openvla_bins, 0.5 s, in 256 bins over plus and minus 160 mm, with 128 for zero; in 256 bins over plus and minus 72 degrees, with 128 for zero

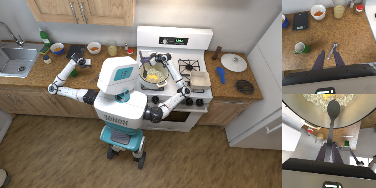R 16 -302 1458, -70 -8 71, -55 68 -48, 23. L -466 -246 1457, -1 6 100, 100 3 1, 36. Base. Camera 2216, 2 -56 -83

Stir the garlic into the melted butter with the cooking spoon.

191 108 144 128 128 128 2 128 128 128 128 128 128 71 128 128 128
